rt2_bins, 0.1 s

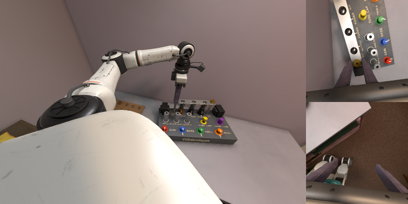R 330 -260 1092, 0 0 -100, 0 -100 0, 128. L 452 426 971, 1 0 -100, -63 -78 -1, 32. Base. Head 62 40. Camera 110 75 1339, 36 68 -64, 88 -47 0

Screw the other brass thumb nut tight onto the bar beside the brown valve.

0 128 128 128 128 128 128 0 128 128 128 128 128 131 255 128 128 128 128 128
